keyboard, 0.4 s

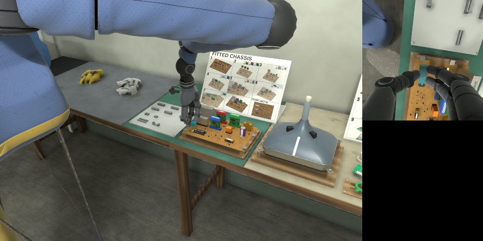R 1 669 1067, 4 100 7, 46 -8 88, 12, tips 0 -17 176, 15 18 178, -15 17 178. Base. Camera 1520, -3 53 85, 100 6 0

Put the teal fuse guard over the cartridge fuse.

> d81 s47 e2 x12
